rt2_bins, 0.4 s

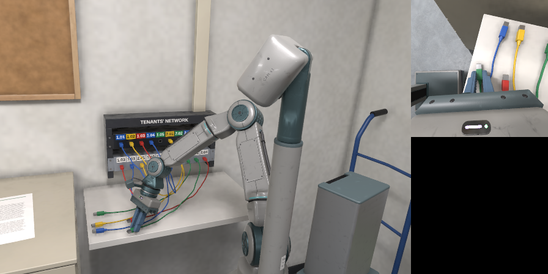R 482 187 15, -2 43 -90, 100 6 0, 13. Base. Camera -416 627 660, 74 -61 -30, -62 -78 5

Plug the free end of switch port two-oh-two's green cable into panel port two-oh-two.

0 128 126 136 128 128 128 255 128 128 128
